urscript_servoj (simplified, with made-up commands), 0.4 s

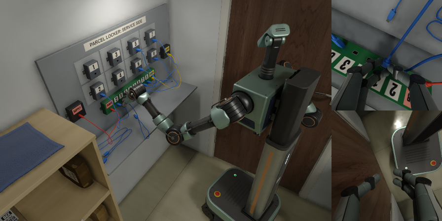R joints -50 5 136 2 -101 -77, 100 -257 664, -25 -4 -97, 14 99 -8, 27, tips 0 -23 145, 12 22 147, -12 21 146. L joints 42 28 85 30 -81 -63, 719 412 991, 73 -2 -68, -32 87 -37, 0, tips 0 10 145, 12 -15 147, -12 0 142. Torso joints 620. Base. Camera -345 1012 1849, 59 -52 -62, -69 -72 -5
right: servoj([-0.8702, 0.0938, 2.3798, 0.0377, -1.7618, -1.3509])
right: rq_move(200)
right: set_thumb([0.000, -0.023, 0.145])
right: set_index([0.012, 0.022, 0.147])
right: set_middle([-0.012, 0.021, 0.146])
left: servoj([0.7350, 0.4954, 1.4847, 0.5252, -1.4098, -1.1022])
left: rq_move(254)
left: set_thumb([0.000, 0.010, 0.145])
left: set_index([0.012, -0.015, 0.147])
left: set_middle([-0.012, 0.000, 0.142])
set_torso([0.620])
set_base([0.000, 0.000, 0.0000])

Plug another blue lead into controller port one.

right: servoj([-0.8670, 0.0922, 2.3786, 0.0362, -1.7647, -1.3522])
right: rq_move(201)
left: servoj([0.7605, 0.4794, 1.4349, 0.5101, -1.3898, -1.1226])
left: rq_move(255)
left: set_thumb([0.000, -0.006, 0.137])
left: set_index([0.012, 0.008, 0.137])
left: set_middle([-0.012, 0.004, 0.140])
set_base([0.000, 0.000, 0.0001])
